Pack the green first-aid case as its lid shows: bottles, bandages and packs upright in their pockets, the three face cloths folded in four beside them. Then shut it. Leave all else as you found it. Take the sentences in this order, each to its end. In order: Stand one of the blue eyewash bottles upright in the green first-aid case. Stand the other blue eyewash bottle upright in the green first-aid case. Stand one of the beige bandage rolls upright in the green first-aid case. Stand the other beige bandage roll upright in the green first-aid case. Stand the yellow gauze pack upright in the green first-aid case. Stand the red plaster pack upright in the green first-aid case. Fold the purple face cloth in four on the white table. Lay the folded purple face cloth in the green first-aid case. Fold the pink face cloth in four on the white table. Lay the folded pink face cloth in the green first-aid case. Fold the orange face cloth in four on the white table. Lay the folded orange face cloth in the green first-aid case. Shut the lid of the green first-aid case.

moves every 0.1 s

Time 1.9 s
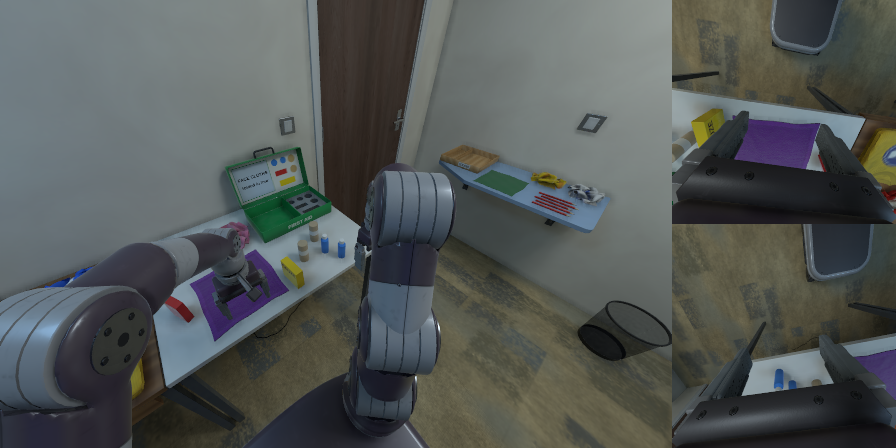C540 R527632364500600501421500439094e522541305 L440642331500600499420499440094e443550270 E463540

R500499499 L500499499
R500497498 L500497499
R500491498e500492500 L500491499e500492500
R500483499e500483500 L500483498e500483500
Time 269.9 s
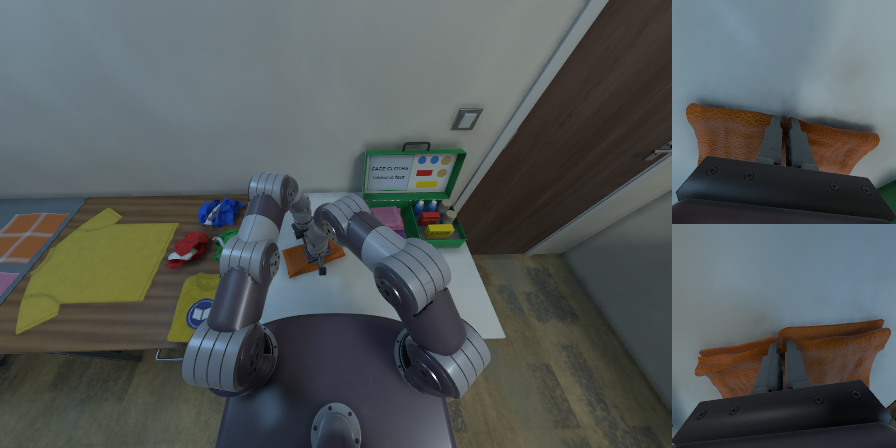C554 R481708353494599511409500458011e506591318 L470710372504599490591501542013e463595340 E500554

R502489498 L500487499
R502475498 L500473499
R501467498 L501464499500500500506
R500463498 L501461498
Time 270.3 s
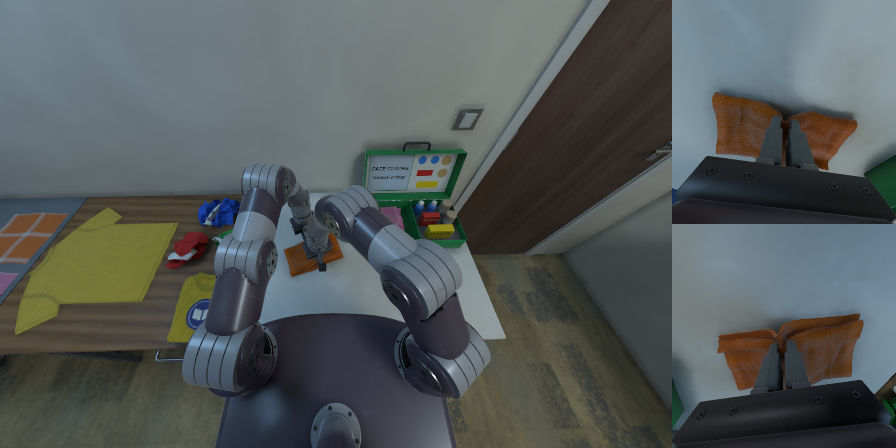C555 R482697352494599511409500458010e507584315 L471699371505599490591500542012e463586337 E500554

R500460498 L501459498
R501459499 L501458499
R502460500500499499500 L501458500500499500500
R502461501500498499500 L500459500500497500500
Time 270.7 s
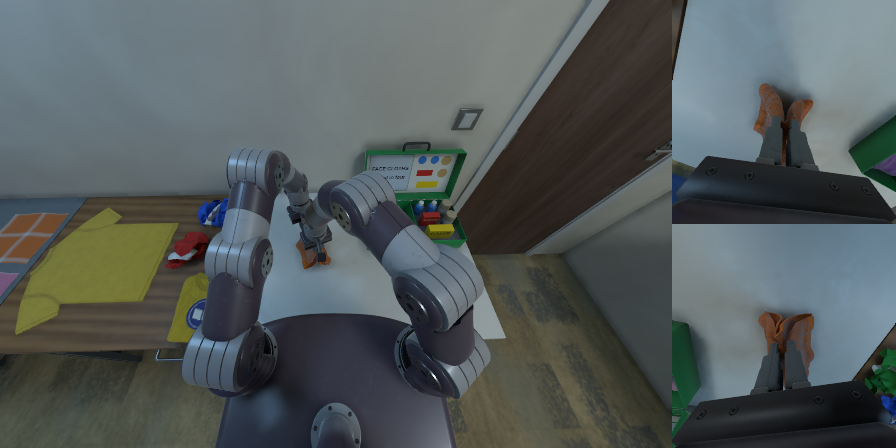C555 R482679352495599511410500457010e511570310 L471681372505599490590500544012e462573332 E500554

R504465502500495499500 L500463499500495500500
R506469503500492499500 L501468500500493499500
R508474505501490499500 L501473501500490499500
R509479507501488498500 L500478501501488499500
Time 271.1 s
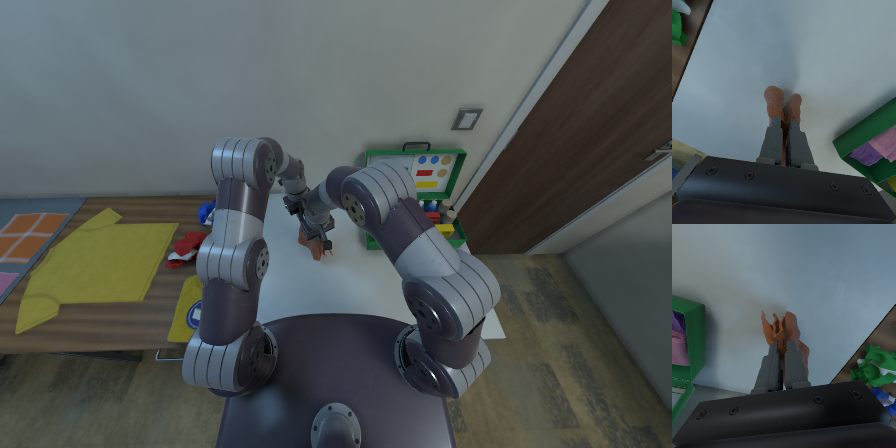C554 R485667354494599512416502446010e516562307 L471668372507599491584499555011e461564327 E500554

R510484508501487498500 L500482501501487498506
R510487508501486498500 L501486501501486498506
R510490508501486498500 L501490501502486499500
R510493509501486498500 L501492502502486499500
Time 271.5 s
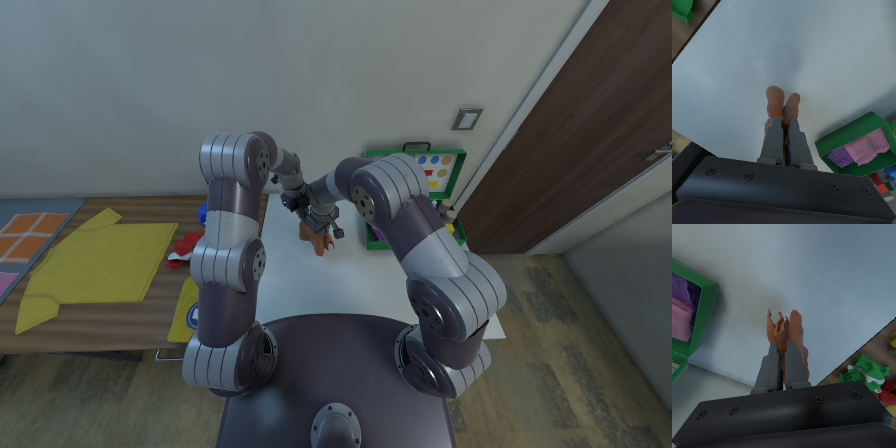C554 R489662358495599512429505430010e519559307 L471663373511599496571496571011e460560324 E500554

R509495509501486499500 L501494501501486498500
R509495510501486499500 L501495501502486498500
R509495511502486499500 L502495502502486499500
R509496510502486499500 L502495501502486499500
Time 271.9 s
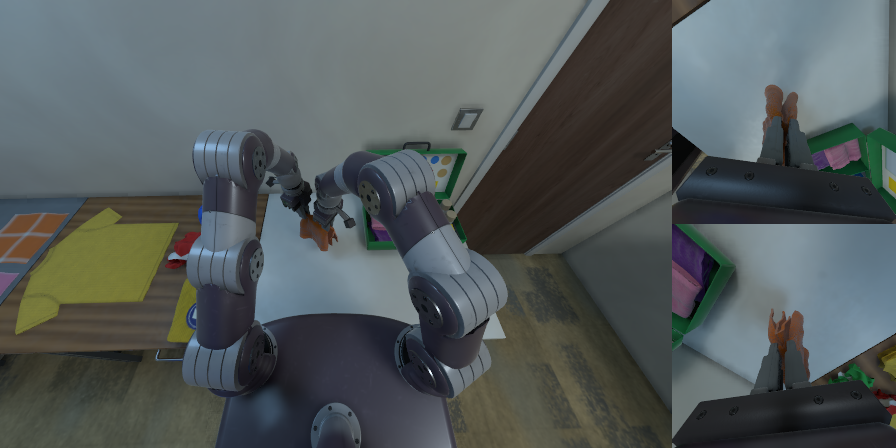C554 R493660363493599513445507416010e522559309 L472661374513599500554492584011e459558322 E500554

R509496510502487499500 L503496500502487499500
R509495510502487499500 L503495500502486499500
R508495511502486499500 L503495501502486500500
R508496511502486499500 L503496501501486500500
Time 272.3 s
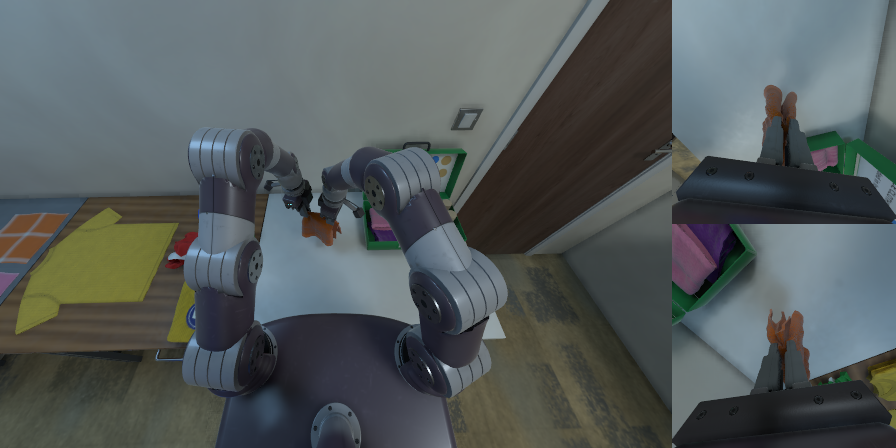C554 R496658368492599514464510407010e524559311 L473660375514599506535490593011e459556320 E500554

R508496511502486499500 L503495500502486499500
R507495511502486499500 L503495500502487499500
R507495511502486499500 L504495499502487500500
R507495511502486500500 L504495500502486500506
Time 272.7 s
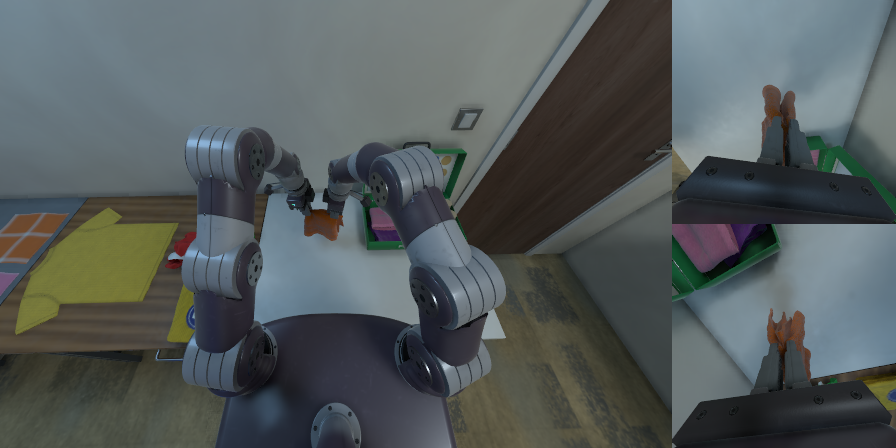C554 R499656374489598515487513402010e527560313 L475658375513598512512486598010e461553317 E500554

R507495511502486500500 L504496500502486500500
R507495512502487500500 L505496500502486500500
R506496511502487499500 L505495500502486500500
R506496511502486499500 L505495500502486500500
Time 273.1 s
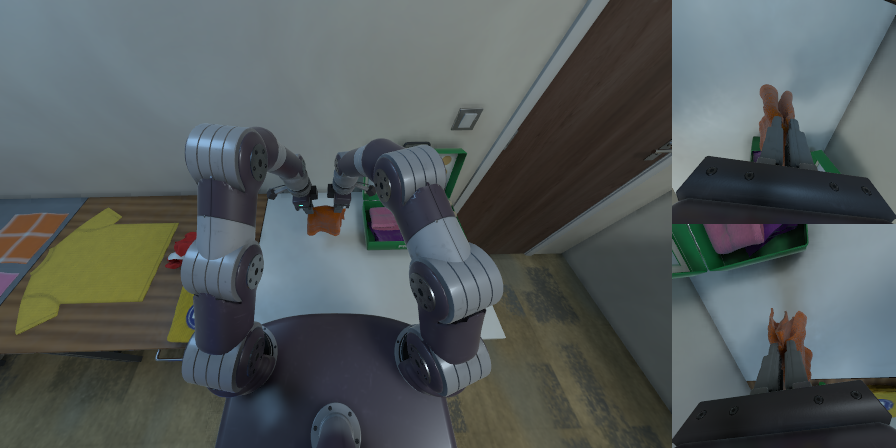C555 R501655379487598515505515401010e528561315 L477656376510598517494484598010e462552315 E500554

R505495511502486500500 L505496499502486500500
R505495511502487500500 L505496499502488500500
R504497506501492500500 L503497499501493500500
L501498499500497500500
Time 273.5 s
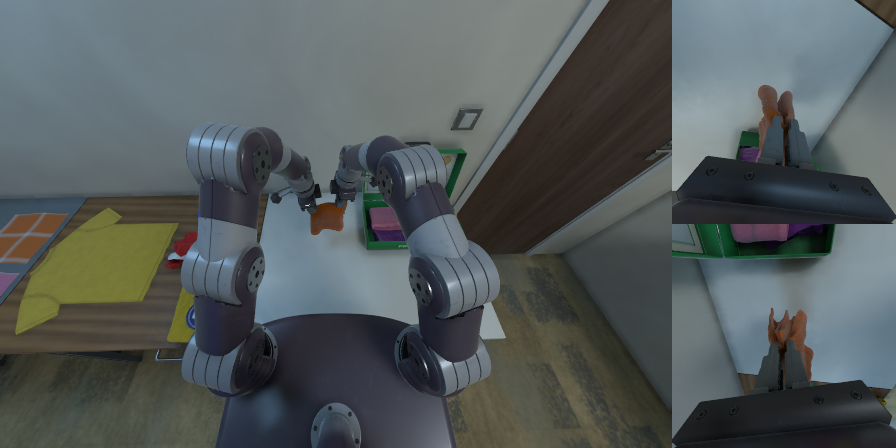C555 R503654383484598514520517404010e529563318 L478655376508598520480482596010e464551314 E500554

hold
R500499499
hold
L499499499
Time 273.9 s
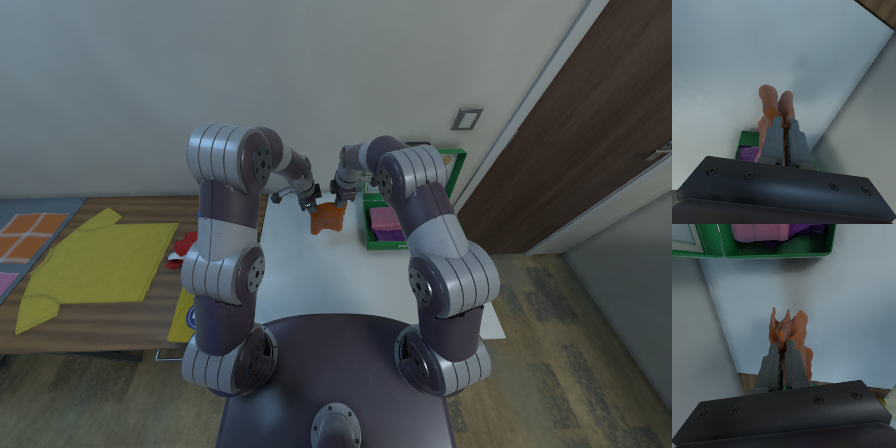C555 R503653383484598514520517404010e530563318 L478655376508598520479482596010e464551314 E500554

hold
hold
hold
hold
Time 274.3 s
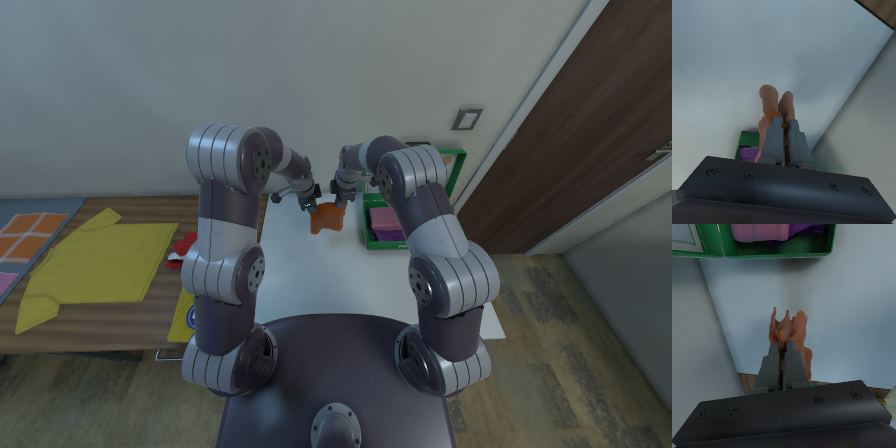C555 R503653383484598514520517404010e530563318 L478655376508598520479482596010e464551314 E500554

hold
hold
hold
hold
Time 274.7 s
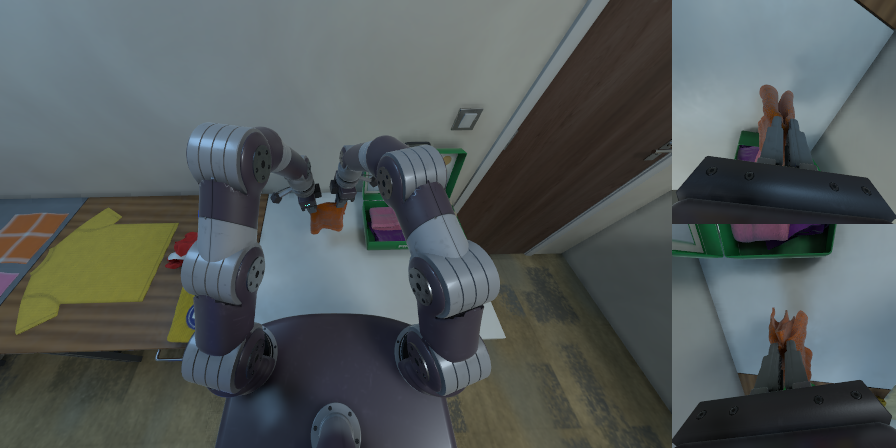C555 R503653383484598514520517404010e530563318 L478655376508598520479482596010e464551314 E500554

hold
hold
hold
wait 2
B501496498
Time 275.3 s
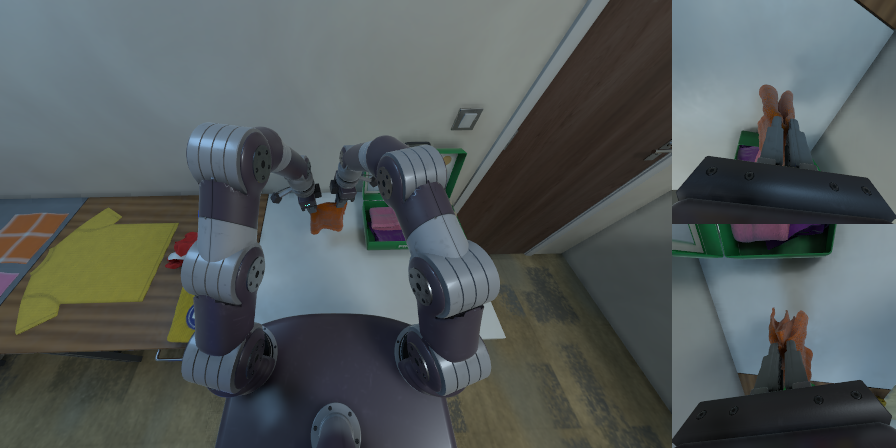C555 R503653383484598514520517404010e530563318 L478655376508598520479482596010e464551314 E500554

B504485491
B508470482
B511458475
B513449470
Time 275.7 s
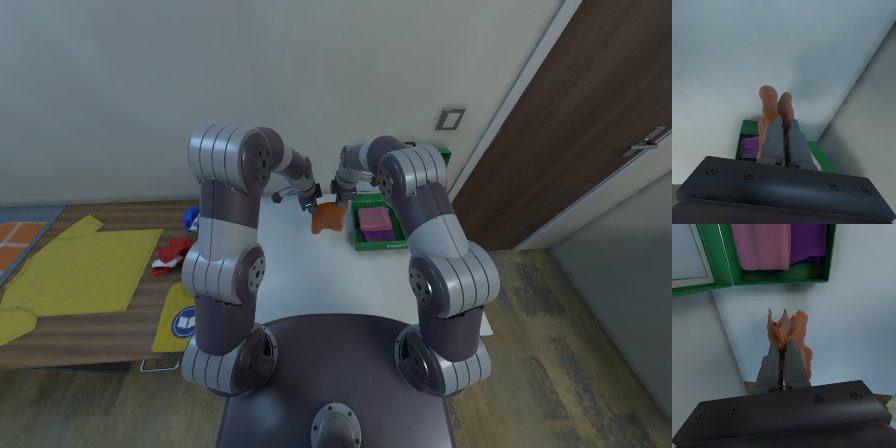C554 R504653383485598514520517404010e532563318 L480655376508598520479482596010e466551315 E500554

B514444467
B514444467
B513450471
B511459476
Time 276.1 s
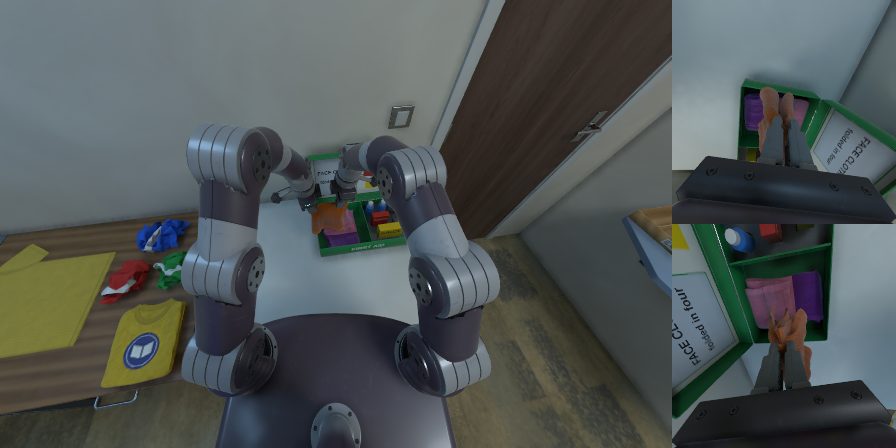C555 R502654383484598514520517404010e528562317 L478655376507598520479482596010e463551313 E500554

B508472483
B504486491
hold
hold
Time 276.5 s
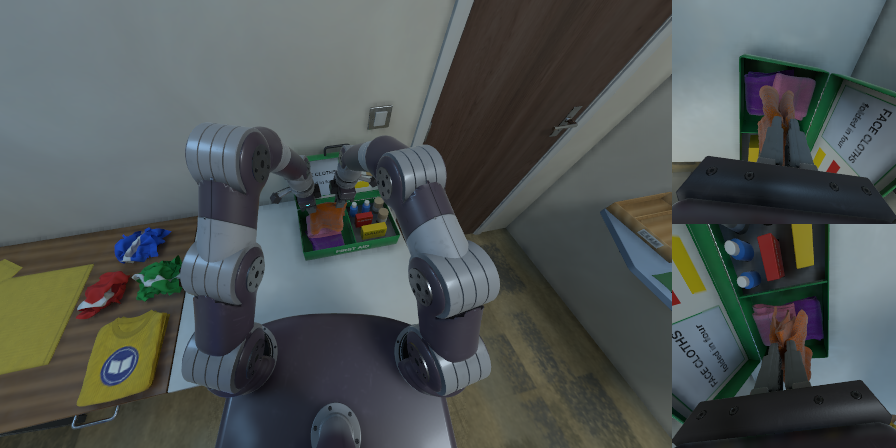C555 R502654383484598514520517404010e528562317 L477655376507598520479482596010e462551313 E500554

hold
hold
hold
hold
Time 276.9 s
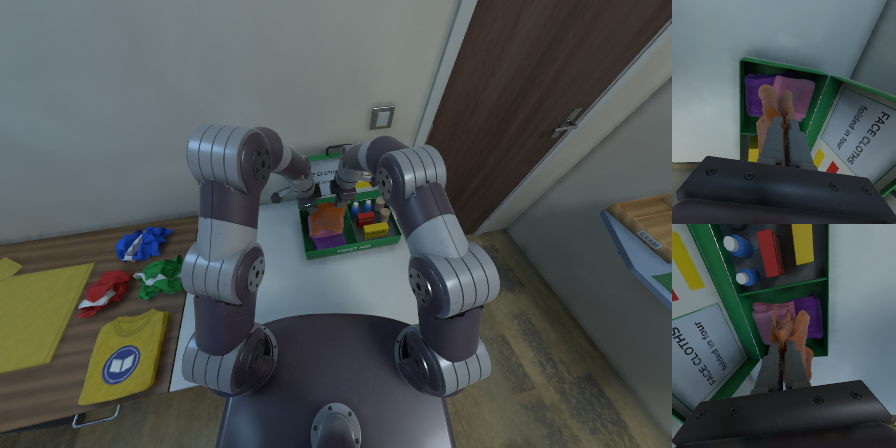C555 R503654383484598514520517404010e529563318 L478655376508598520479482596010e464551314 E500554

hold
hold
R500499499500500500500 L500499499
hold
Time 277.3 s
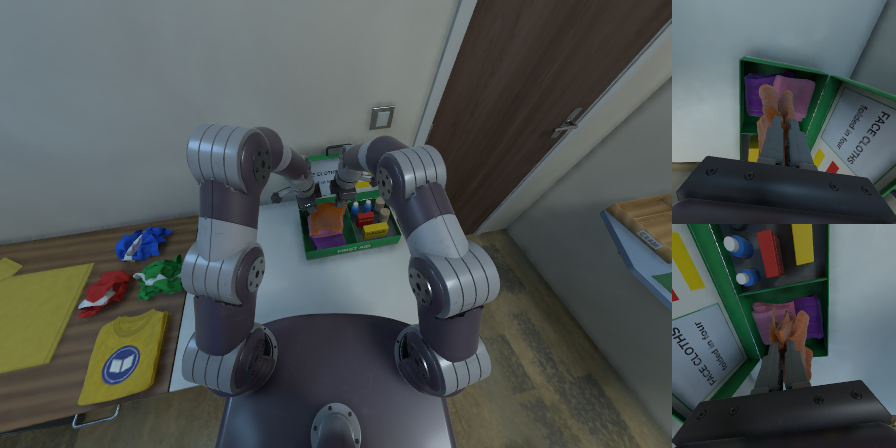C554 R503654383484598514520517404010e530563318 L479655376508598520479482596010e464551314 E500554

L500499499
hold
hold
hold
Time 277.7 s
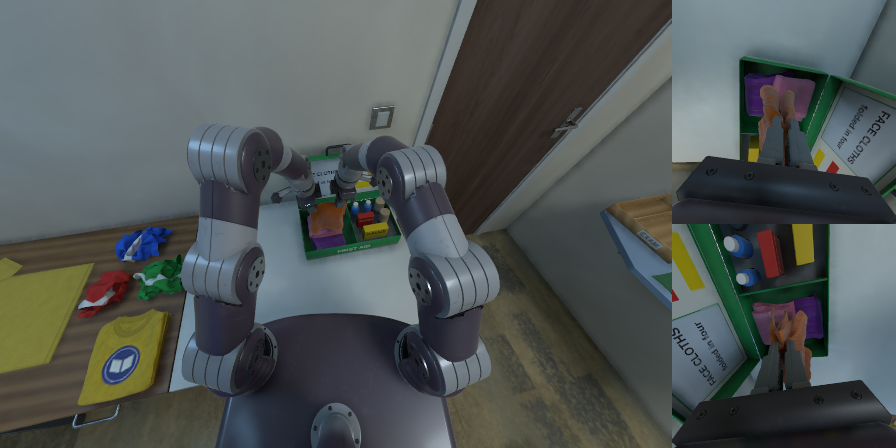C555 R503654383484598514520517404010e530563318 L479655376508598520479482596010e464551314 E500554

hold
hold
hold
hold
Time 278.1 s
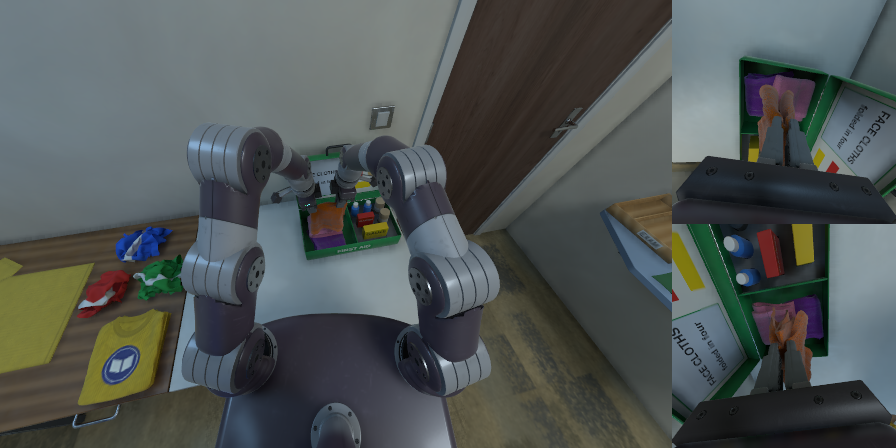C555 R503654383484598514520517404010e530563318 L478655376508598520479482596010e464551314 E500554

hold
hold
hold
hold
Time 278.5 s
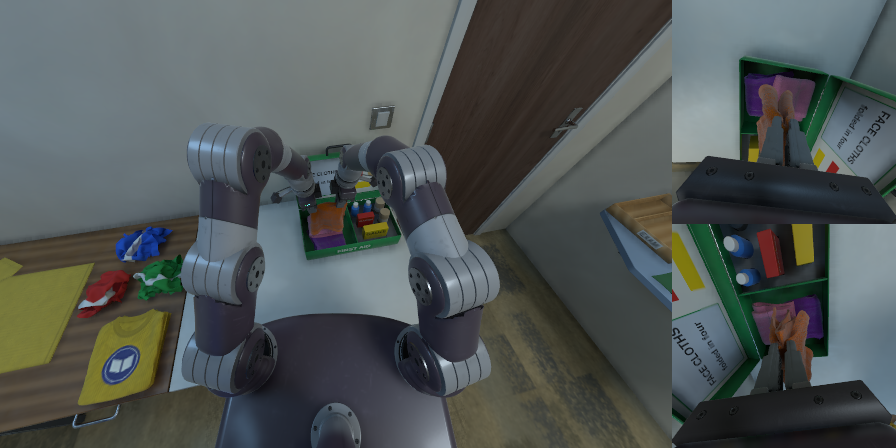C555 R503654383484598514520517404010e530563318 L478655376508598520479482596010e464551314 E500554

hold
hold
hold
hold
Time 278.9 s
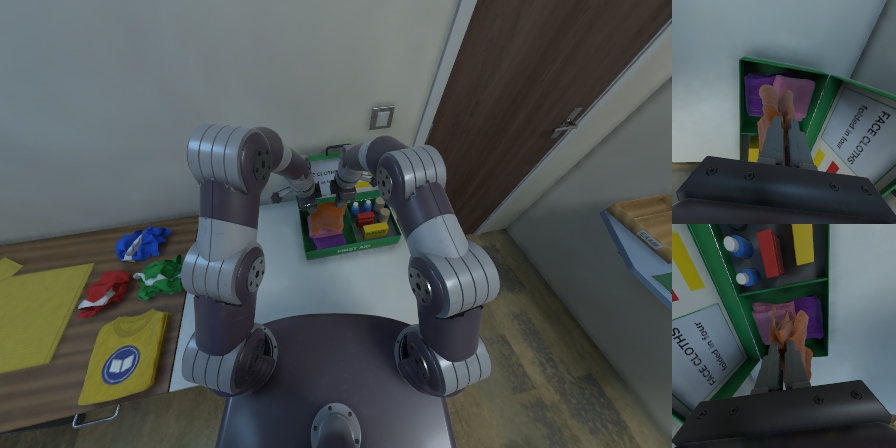C555 R503654383484598514520517404010e530563318 L478655376508598520479482596010e464551314 E500554

hold
hold
hold
hold
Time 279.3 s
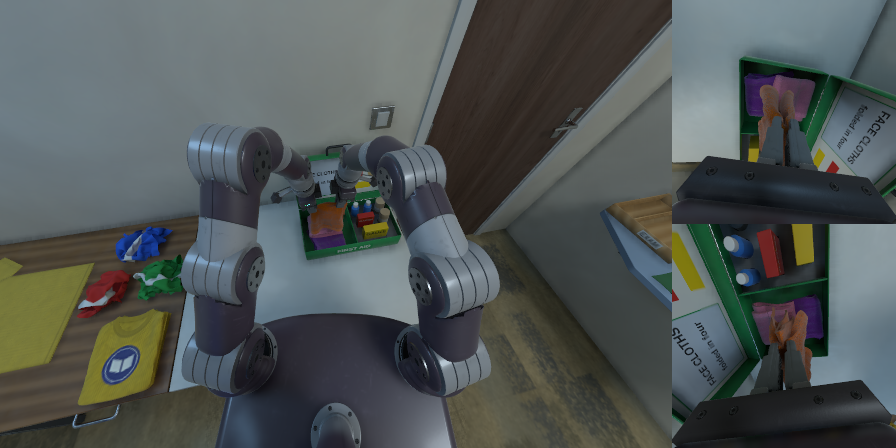C555 R503654383484598514520517404010e530563318 L478655376508598520479482596010e464551314 E500554

hold
hold
hold
hold
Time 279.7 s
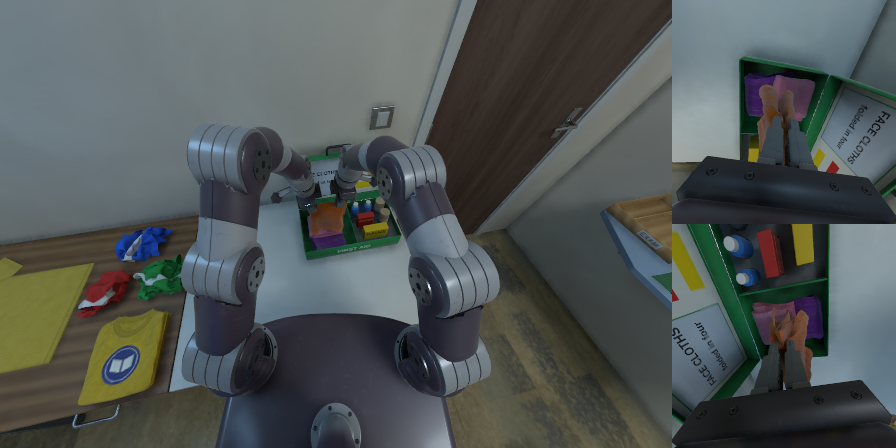C555 R503654383484598514520517404010e530563318 L478655376508598520479482596010e464551314 E500554

hold
hold
hold
hold
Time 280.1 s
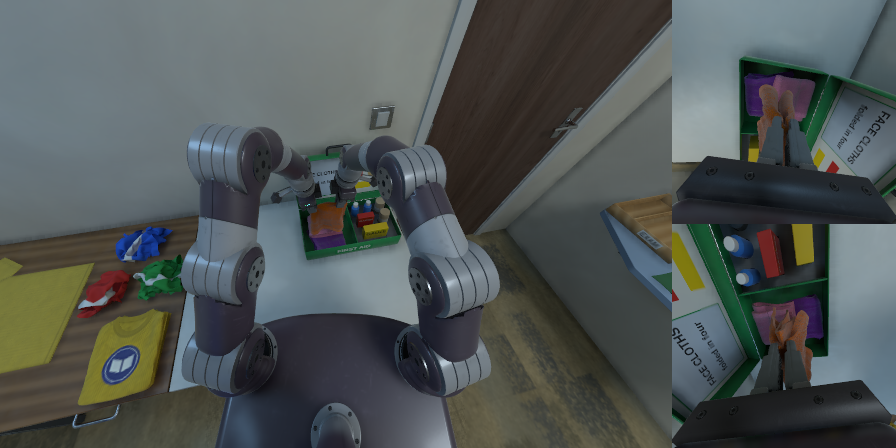C555 R503654383484598514520517404010e530563318 L478655376508598520479482596010e464551314 E500554

hold
hold
hold
hold
R497502510503500500500 L497501510502501500500
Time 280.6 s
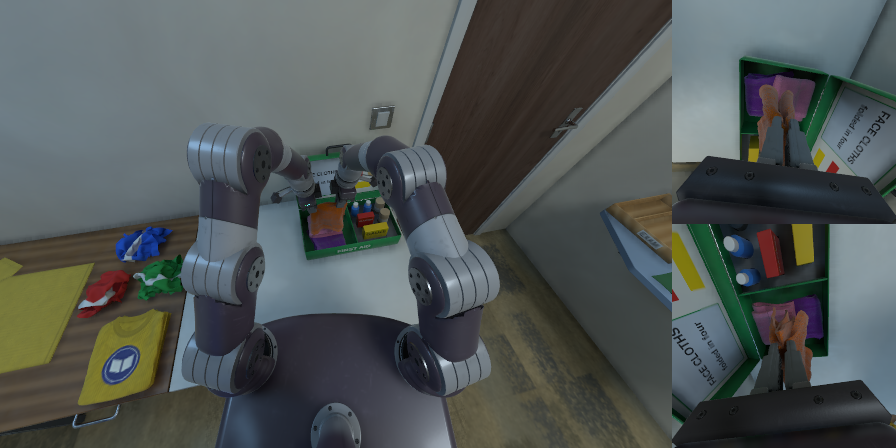C555 R503654383484598514520517404010e530563318 L478655376508598520479482596010e464551314 E500554

R494504521505500501500 L494504521504501500500
R493505526505500501500 L492505526505500501500
R493505526506500501500 L492505526505500501500
R493505525506500501500 L493505524505500501500
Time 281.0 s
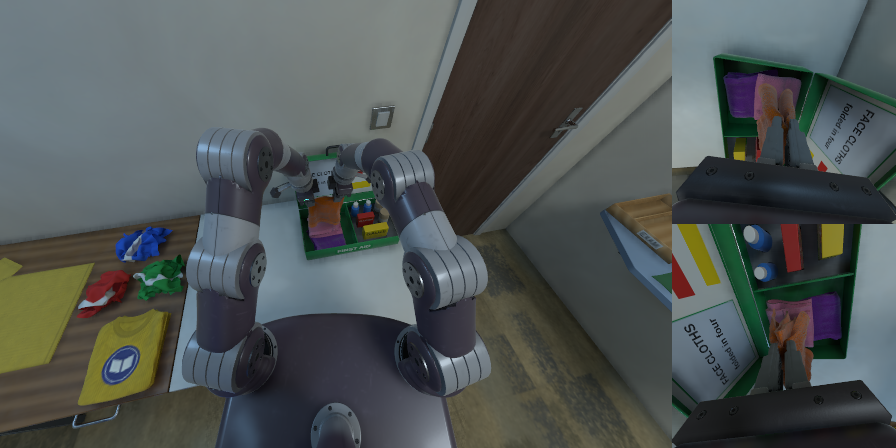C555 R500656393483596520520524405010e528569322 L476658386507596526480476595010e463556319 E500554

R493505524506500501500 L493504523505500501500
R494506522505500501500 L494505522505500501500
R495507520504500501500 L495507519505500501500
R497508516503500501500 L496508515
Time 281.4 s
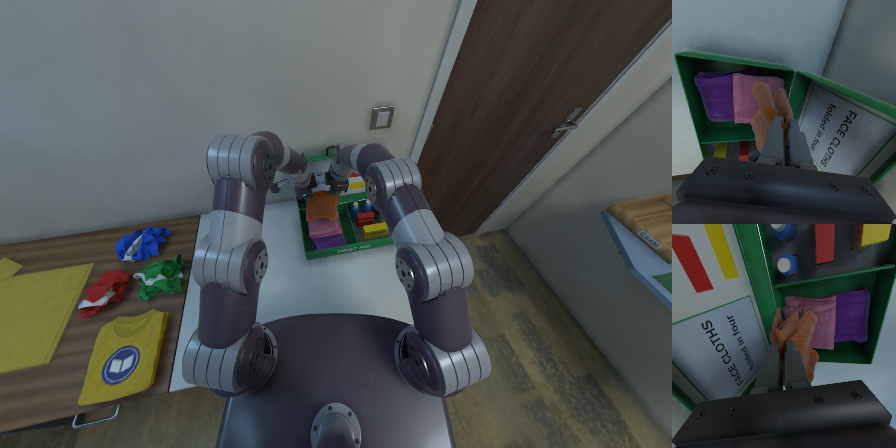C555 R497659403482595526520529407010e527577328 L473661396506595532481470593010e462561324 E500554

R498508512503500500500 L497509512502500501500
R499509508 L498509507
R500509503 L499509502
R501509497 L500508497
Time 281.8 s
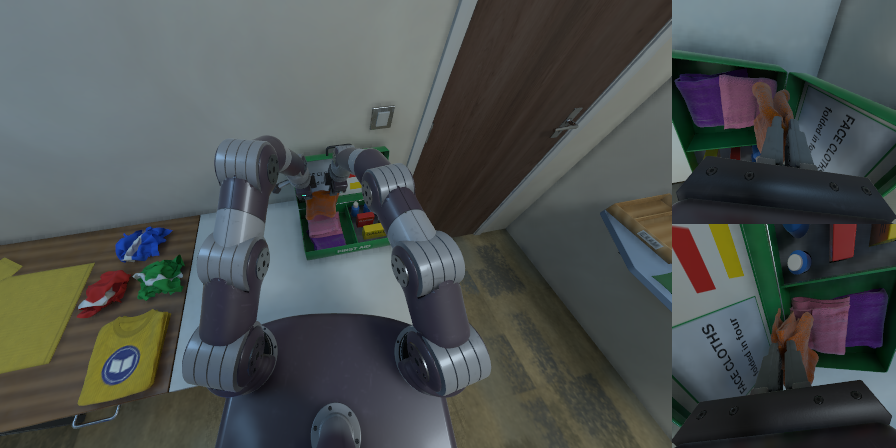C555 R496664407482594528520531407010e526582330 L472666400506594533481468593010e462566327 E500554

R501507493500500500500 L501508493499500500500
R502506489499500500500 L502506489
R503505487498500500500 L502506487498500500500
R503504485498500500500 L503504485497500499500
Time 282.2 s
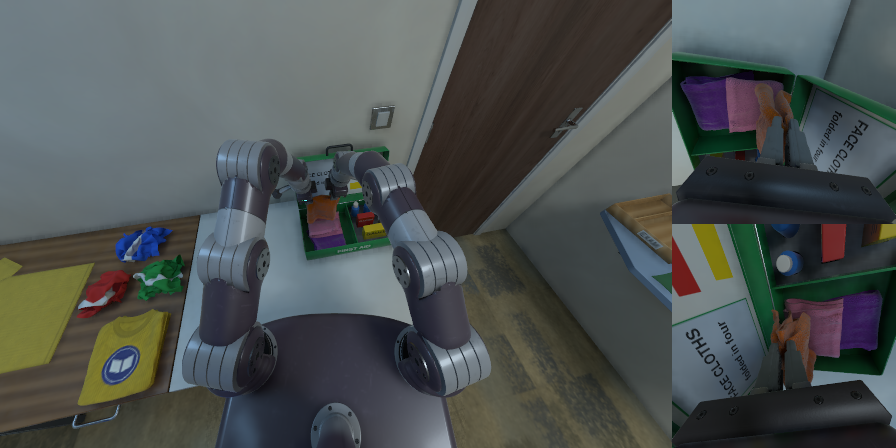C555 R497667403482595526520529406010e526580329 L473669396506595531481471594010e462566327 E500554

R503504484498500499500 L503503484
R504503483498500499500 L503502483498500500500
R504502483498500499500 L503503483497500500500
R504502483497500500500 L503503483497500500500
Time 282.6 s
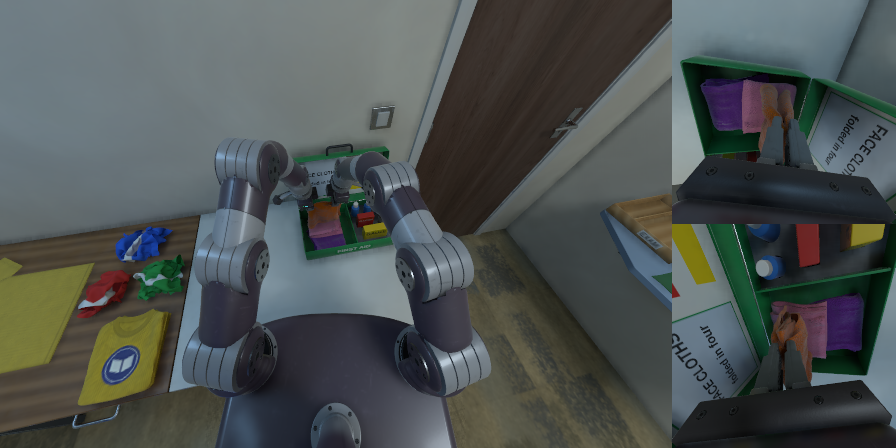C555 R498669397483596524520527406010e526577327 L474670390507596528481474594010e463564326 E500554

R503503483497500500500 L503503483
R503504484498500499500 L503504483498500499500
R504505484498500499500 L503505484497500499500
R504505485498500499500 L502506484497500500500
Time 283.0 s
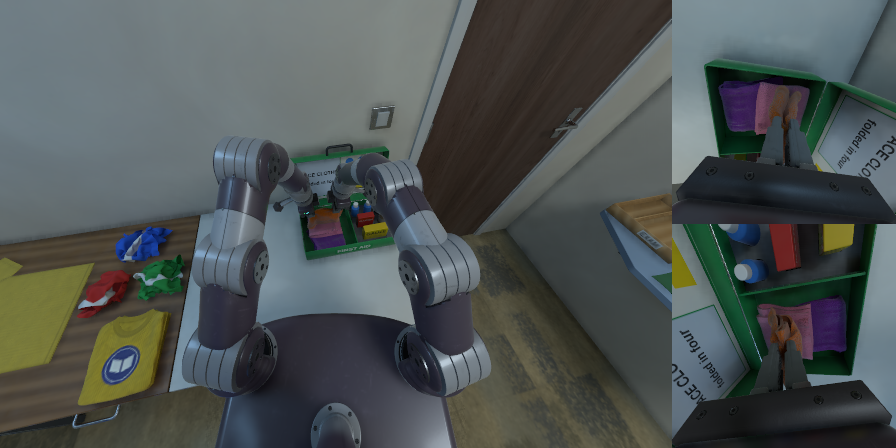C555 R499671390483596520520523405010e527575325 L475672383508597525480477595010e464562324 E500554

R504505485497500499500 L502506485498500500500
R502503490 L502503491
L501500496499500500500
L500499499
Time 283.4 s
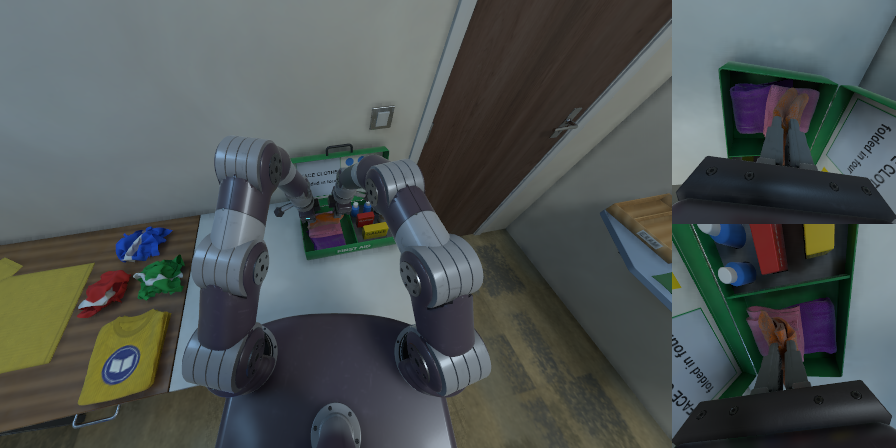C554 R500673386484597518520521404010e527574324 L476674379508597523480479596010e464562324 E500554

hold
R501499499
hold
hold
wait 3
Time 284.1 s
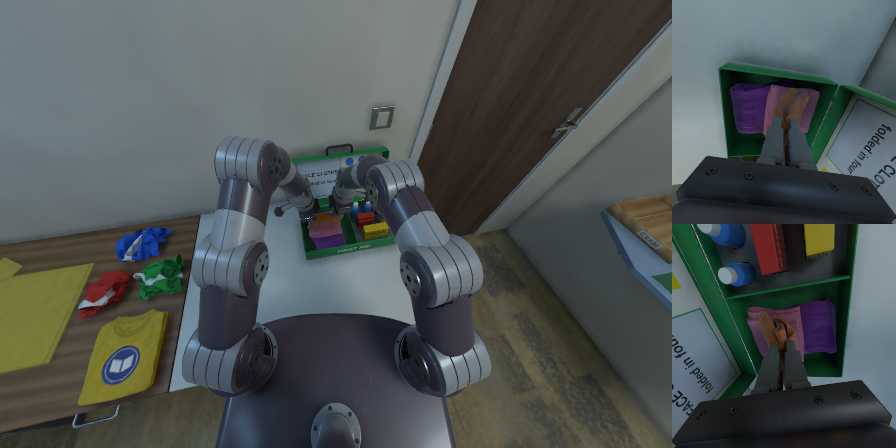C555 R500673386484597518520521404010e527574324 L476674379508597523480479596010e464562324 E500554

R502504494499500500500 L501504494498500500500
R503508490497500500500 L502509490497500499500
R503510488496500499500 L502511488496500499500
R503511488496500499500 L502511488496500499500
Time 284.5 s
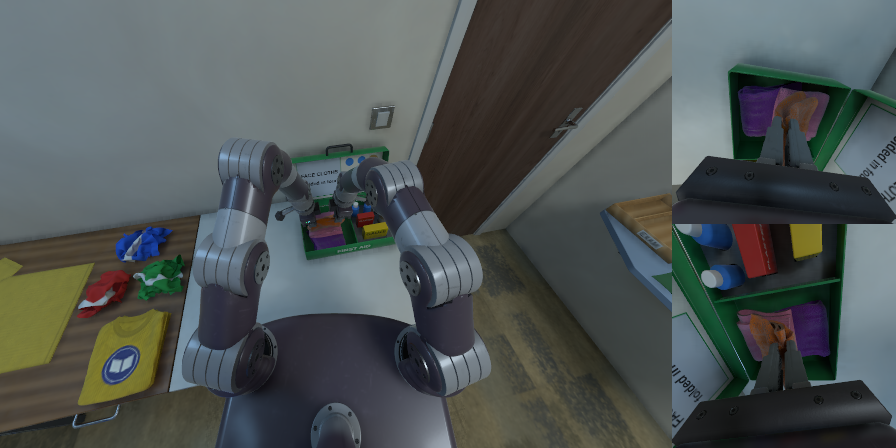C555 R501677382484598513521517404010e527575324 L477678375509598518480484597010e465564325 E500554

R502511489496500499500 L502511489496500499500
R502511490496500499500 L502511490496500500500
R502511490495500499500 L501511490495500500500
R503512490495500499500 L501512490495500499500
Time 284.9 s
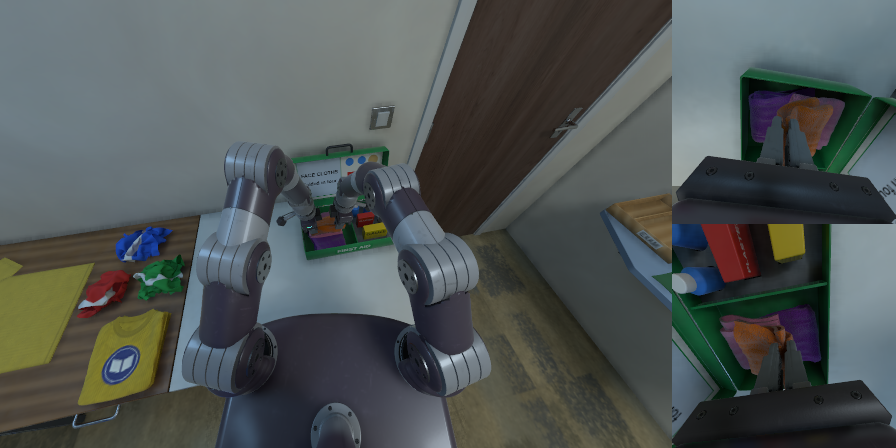C555 R502682378486599507521510403010e526578326 L478684371510599512480490597010e465567327 E500554

R502512491495500499500 L501513491495500499500
R502512492495500499500 L501512492495500499500
R502513492495500498500 L501513492495500499500
R502513492496500498500 L501513492495500499500
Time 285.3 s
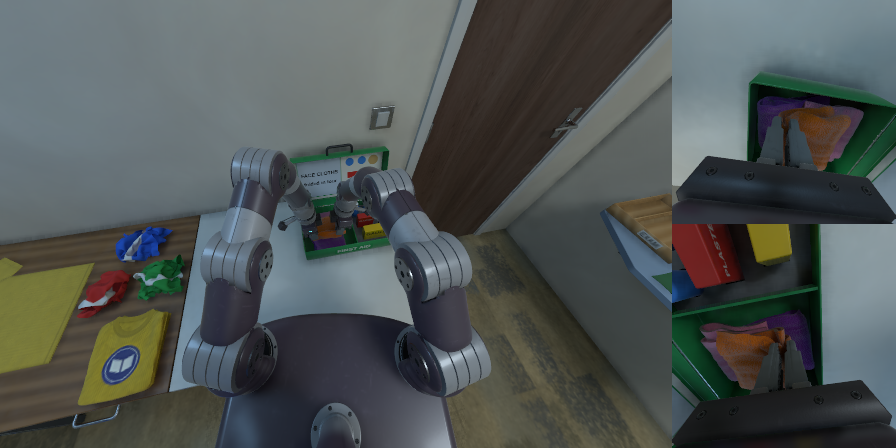C555 R502688375488599499521502402010e525583328 L478690368512599504479498598010e465571330 E500554

R502513492495500499500 L501513493496500499500
R502512493495500499500 L501512493496500499500
R501507496 L501508495
L500502498499500500500
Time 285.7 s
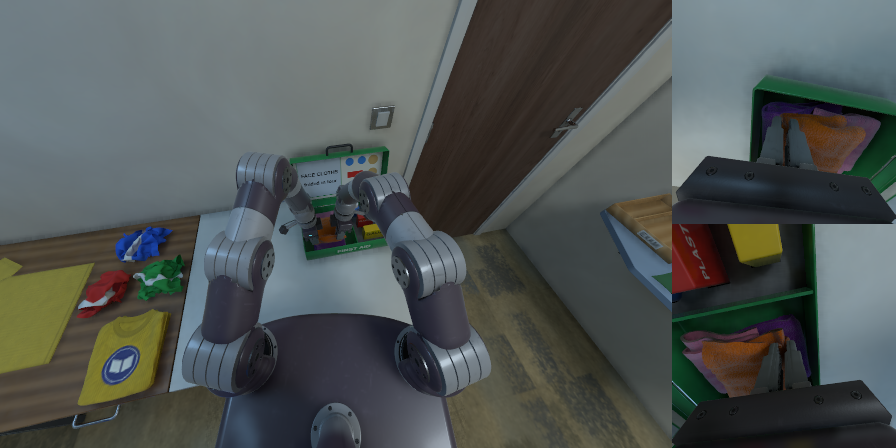C555 R503693373489599494521497402010e525587329 L479694366513599500479503598010e466576332 E500554

R500499498500500500500
hold
R501499499
hold
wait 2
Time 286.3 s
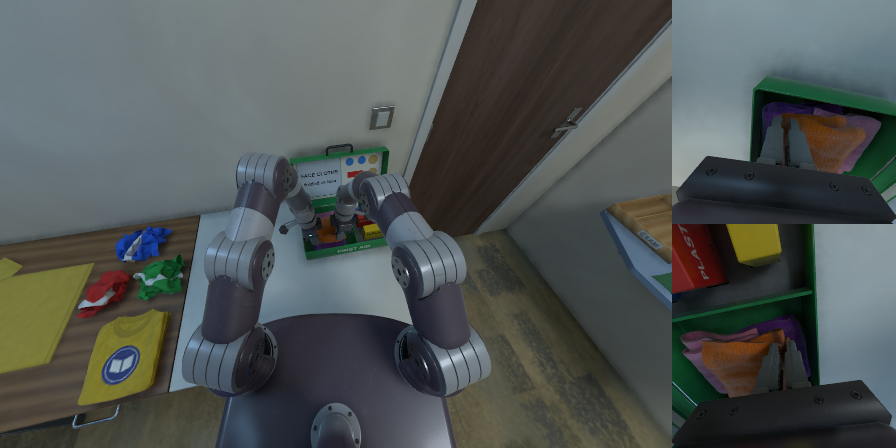C555 R503693373489599494521497402010e525587329 L479694366513599499479503598010e466576332 E500554

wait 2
R501502498499500500500 L500502498
R501505497 L500505497499500500500
R501507496499500499500 L500507496
R501506496499500499500 L500506496499500500500
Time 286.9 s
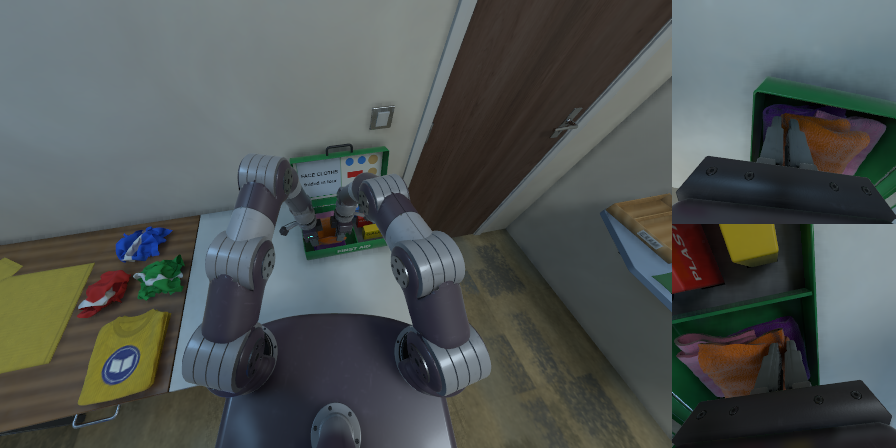C555 R503695372489599493521496402010e525589330 L479696365513599498480504598010e466578333 E500554

R501503497 L500503497
hold
L500499499
hold
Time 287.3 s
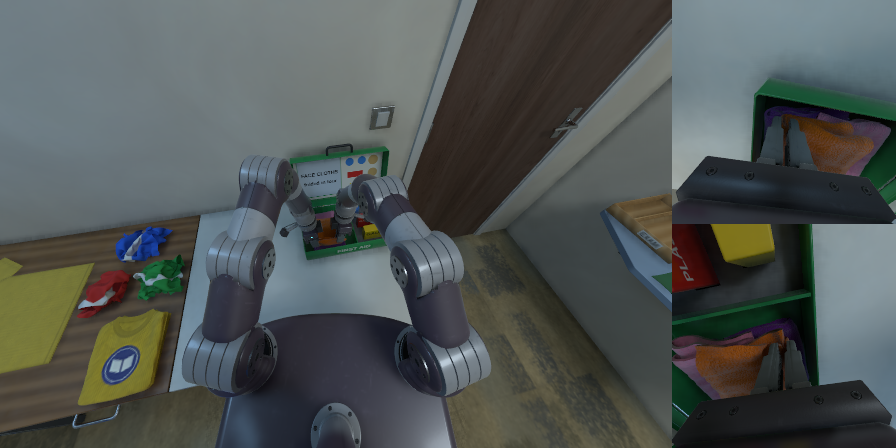C555 R503696372489599493521495402010e525589330 L479697365513599498480505598010e466578333 E500554

R501499499500500500514 L500499499500500500514
hold
hold
hold
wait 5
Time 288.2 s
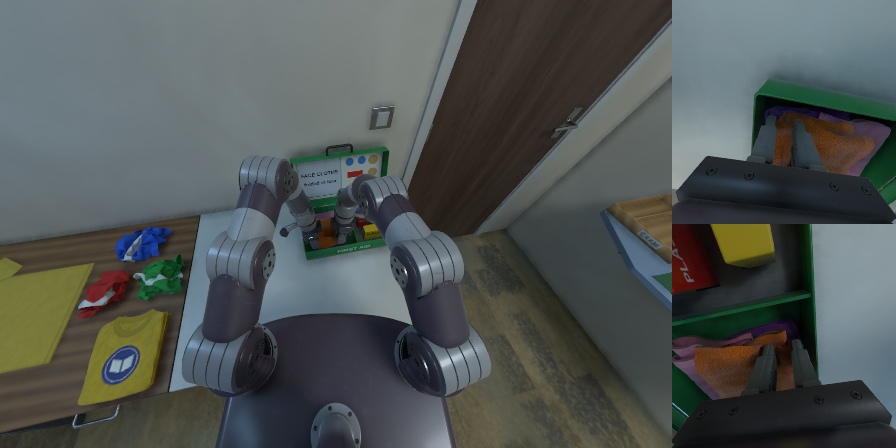C555 R503696372489599493521495402024e525589330 L479697365513599498480505598024e466578333 E500554

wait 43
R500498499 L500498499
R500494498 L500494498
R500489497 L500489497
R500486497501500500500 L500486497501500500500
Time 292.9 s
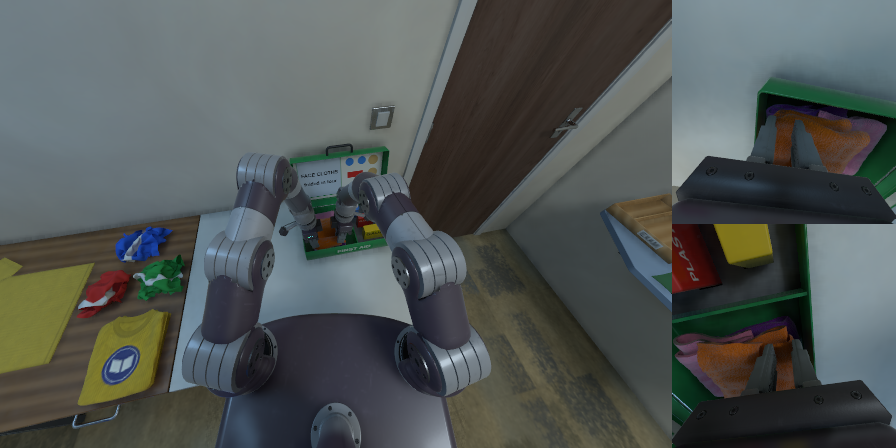C555 R503693371489599493521495402024e525587329 L479694364513599498480505598024e466576332 E500554

R501486497 L500486497
R502485498502500500500 L500485498502500501500
R502484500503500500500 L498484498503500501500
R503482500504500500500 L496482498504500502500
